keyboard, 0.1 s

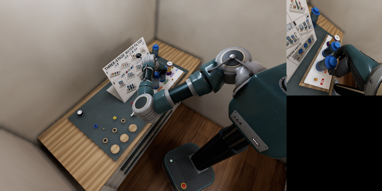R 91 769 706, 0 100 -1, 67 1 74, 46, tips 15 16 124, 20 75 125, 4 79 126, -13 77 121, -28 79 109. Base. Camera 954, 0 82 57, 100 0 0

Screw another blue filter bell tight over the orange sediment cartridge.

> w1 q8 x14 thumb 0 4 0 index 0 -5 1 ring 0 -3 0 little 0 -4 0 B 0 0 -0.1
